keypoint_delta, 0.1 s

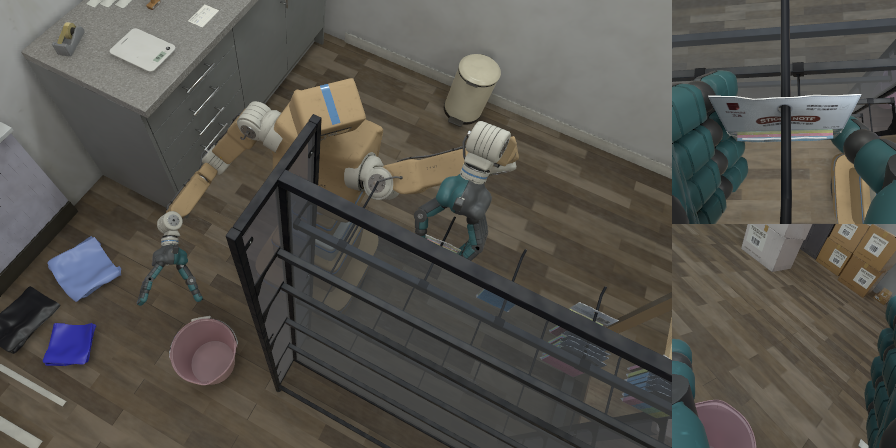R -481 1632 551, 11 23 -97, -91 -38 -19, 156, tips 0 -96 181, 43 93 184, 14 93 184, -14 93 184, -43 93 184. L 317 1018 482, -22 80 -56, -88 8 47, 75, tips 0 53 180, 43 -47 183, 14 -47 183, -14 -48 183, -43 -47 183. Camera 2385, 5 88 46, 100 -6 0

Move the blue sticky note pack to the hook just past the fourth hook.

R500501500 L508499526528506489501496504t500490499i500504500m500504500r500505499l500504500
